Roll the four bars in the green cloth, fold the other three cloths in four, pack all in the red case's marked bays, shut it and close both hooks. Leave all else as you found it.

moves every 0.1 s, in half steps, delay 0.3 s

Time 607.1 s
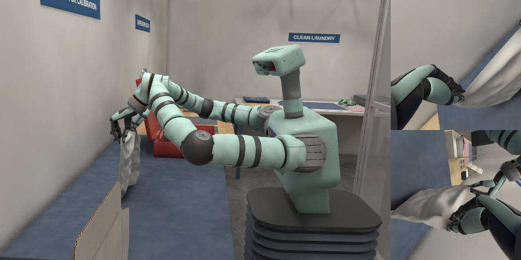C514 R446579569438578499501500400000t512534605i518545606m504545607e516570642 L444579524499600500600501498000t510465605i519461604m505458607e507567468

R549518500499500492500 L548518496
R549518500501500491500 L549520498
R549520498501500491500 L549522498
R547520498500500489500 L549522498
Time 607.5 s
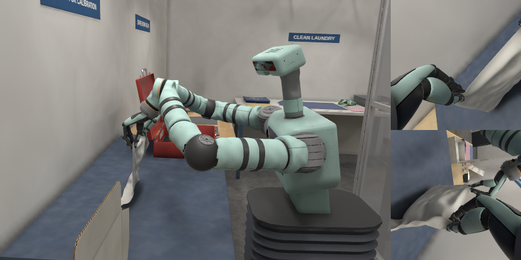C514 R455583568440580499501500400000t512534605i518545606m504545607e519572647 L454583524499600500600501498000t510465605i519461604m505458607e509569462

R547522498500500489500 L548522496
R547524498501500491500 L548524496
R547524498501498491500 L547524498e507514484
R546524501501498491500 L547524498
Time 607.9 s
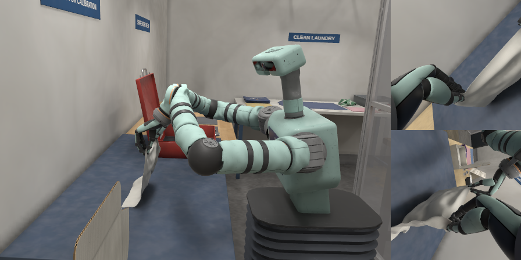C514 R465588568445583499501500400000t512534605i518545606m504545607e522572651 L464588524499600500600501498000t510465605i519461604m505458607e511569456

R546526501500500489500 L547526498
R547526498500500489500 L546526497
R545526499500500489500 L546526497
R540524499500500489500 L542526498
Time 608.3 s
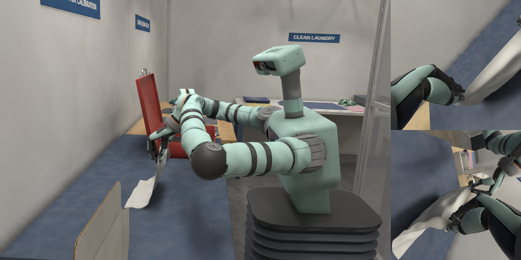C514 R475594568450587499502500400000t512534605i518545606m504545607e525573655 L474594524499600500600501498000t510465605i519461604m505458607e513571452

R538524498501500491500 L538524498
R534524499501500491500 L533524497
R528522500502500488500 L530522499
R523518499501500487500 L525520499e501518497
